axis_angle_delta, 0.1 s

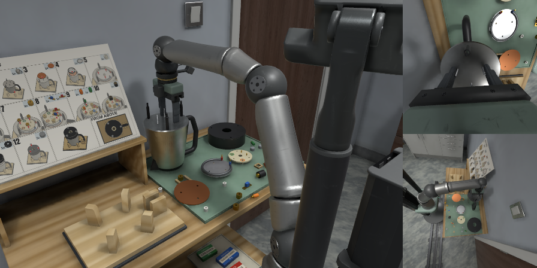R 588 -16 199, 0 0 -100, -100 -3 0, 66. Base. Camera -243 508 620, 70 -56 -45, -63 -78 0

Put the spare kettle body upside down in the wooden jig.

position: -0.6 0.1 2.7; rotation: 0.49 -0.86 0.16 0.2; gripper: 5.6
base: 0.0 0.0 0.0
